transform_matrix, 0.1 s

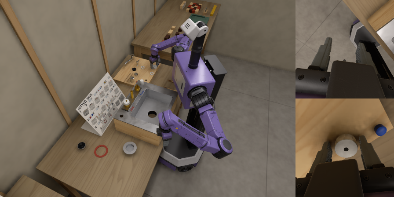R 171 -569 49, 0 0 -100, -90 -43 0, 58. L 340 398 327, 0 0 -100, 0 -100 0, 51. Base. Camera 540 917 1323, -13 -64 -76, -98 20 0
right matrix: 0.426 -0.905 -0.004 0.171 -0.905 -0.426 0.003 -0.569 -0.005 0.002 -1.000 0.049; gripper: 0.058
left matrix: 1.000 0.000 0.002 0.340 0.000 -1.000 0.000 0.398 0.002 0.000 -1.000 0.327; gripper: 0.051
base: 0.000 0.000 0.000

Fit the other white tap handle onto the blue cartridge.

right matrix: 0.428 -0.904 -0.003 0.170 -0.904 -0.428 0.001 -0.569 -0.002 0.002 -1.000 0.046
left matrix: 1.000 0.000 0.003 0.340 0.000 -1.000 0.000 0.399 0.003 0.000 -1.000 0.327
